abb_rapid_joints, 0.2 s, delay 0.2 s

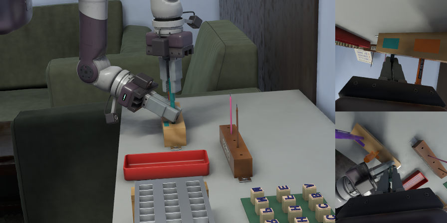R joints -13 39 41 81 0 19 149, 436 -105 133, 0 0 -100, 69 -73 0, 11. L joints -38 67 52 66 1 -71 0, 437 -105 69, 72 -55 -43, 61 79 0, 9. Torso joints 821. Base. Camera 165 -1286 466, 20 93 -31, 97 -23 -6
T_ROB_R: MoveAbsJ [-12.7,39.1,40.5,81.4,0.3,18.9,149.0], vmax, fine, tool0;
T_ROB_R: g_MoveTo 11.3;
T_ROB_L: MoveAbsJ [-38.3,67.3,52.2,66.5,0.6,-70.7,0.1], vmax, fine, tool0;
T_ROB_L: g_MoveTo 8.6;
Set_torso [821.3];
Set_base [0.0,0.0,0.0];

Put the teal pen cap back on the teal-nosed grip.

T_ROB_R: MoveAbsJ [-13.0,39.5,40.7,81.1,-1.1,18.6,169.1], vmax, fine, tool0;
T_ROB_R: g_MoveTo 0.2;
T_ROB_L: MoveAbsJ [-38.3,67.2,52.2,66.6,0.5,-70.7,0.2], vmax, fine, tool0;
T_ROB_L: g_MoveTo 0.0;
